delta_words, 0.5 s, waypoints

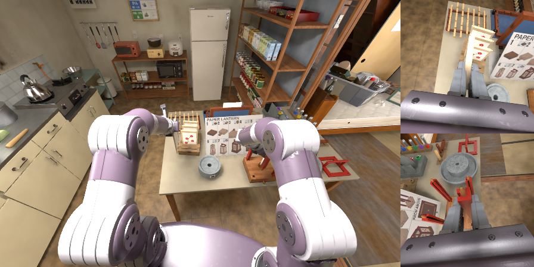R 349 573 449, 75 63 19, 24 1 -97, 19. L -145 538 577, 1 71 71, 100 -2 0, 11. Base. Camera 1668, 0 71 70, 100 0 0

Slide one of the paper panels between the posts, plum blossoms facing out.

R left 12 down 84 away 14 cw 9 close 19 L right 1 tipaway 0 close 11 B500500500
